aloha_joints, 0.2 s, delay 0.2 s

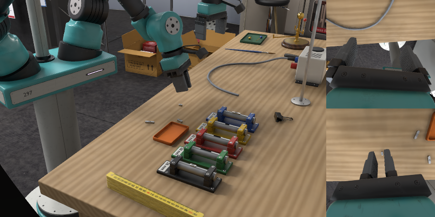R joints -33 55 103 -57 24 61, 633 129 71, 30 11 -95, 37 -93 1, 18. L joints 1 24 111 -27 48 19, 563 341 182, 0 0 -100, 0 -100 0, 94. Camera 1302 -602 517, -64 61 -47, 70 72 -1
[0.010, 0.427, 1.937, -0.479, 0.833, 0.324, 1.00, -0.571, 0.958, 1.803, -0.997, 0.425, 1.071, 0.19]

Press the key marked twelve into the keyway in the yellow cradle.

[0.010, 0.427, 1.937, -0.480, 0.832, 0.325, 1.00, -0.573, 0.943, 1.845, -1.031, 0.407, 1.109, 0.19]
